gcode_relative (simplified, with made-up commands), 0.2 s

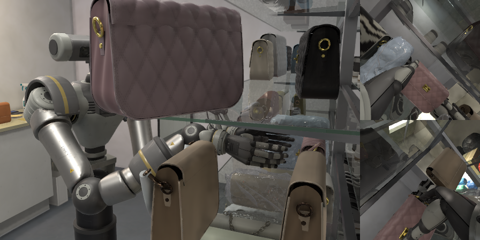R 718 38 123, 64 77 -7, 77 -64 -5, 81, tips 13 -11 103, 18 85 106, 3 90 105, -11 90 102, -24 88 86. L 648 139 106, 71 -70 1, -70 -71 -1, 25, tips 47 -87 63, 22 -120 82, 3 -129 86, -15 -121 82, -33 -101 74. Camera 1034 -716 339, -62 76 -19, 78 63 0

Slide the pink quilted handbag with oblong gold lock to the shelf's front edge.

T1 G91 G1 X19.0 Y2.3 Z-0.6 A0.2 B-1.0 C-1.5 S80.6
T2 G91 G1 X17.7 Y4.7 Z-2.2 A0.6 B-2.7 C2.0 S24.4
